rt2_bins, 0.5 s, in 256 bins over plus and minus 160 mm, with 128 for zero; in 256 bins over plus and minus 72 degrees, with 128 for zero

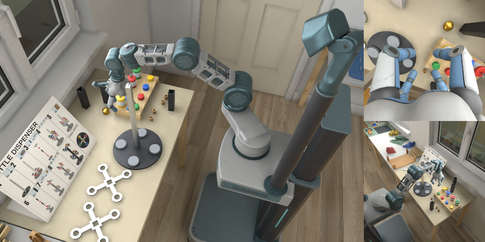R 665 -51 158, 3 1 -100, -29 -96 -2, 63, tips 0 -41 158, 41 0 157, 0 41 158, -41 0 157. Base. Camera 136 819 1281, 16 -60 -78, -96 -29 2

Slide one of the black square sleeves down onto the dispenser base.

0 145 128 131 121 121 163 154 128 128 128 128 128 128 128 128 128 128 128 128 128 128 128
